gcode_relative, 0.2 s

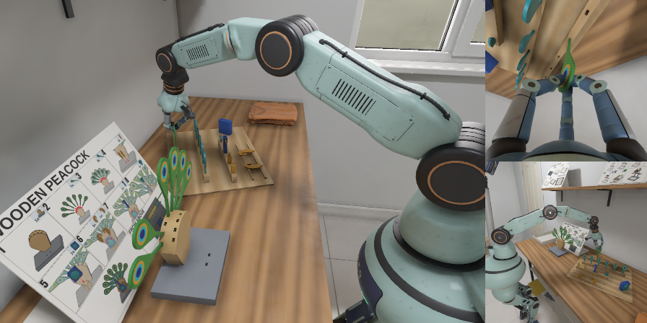R 624 -406 172, 21 -28 -94, 92 38 9, 1, tips 0 -10 146, 6 5 145, -5 5 145. Base. Camera 301 469 595, 9 -85 -52, -99 -11 2

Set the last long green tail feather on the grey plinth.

G91 G1 X-0.1 Y0.0 Z0.9 A0.0 B0.0 C0.0 S30.9
M100 (thumb) 0.0 2.3 -3.4
M100 (index) -3.0 -2.2 -4.3
M100 (middle) 4.4 -2.0 -6.3
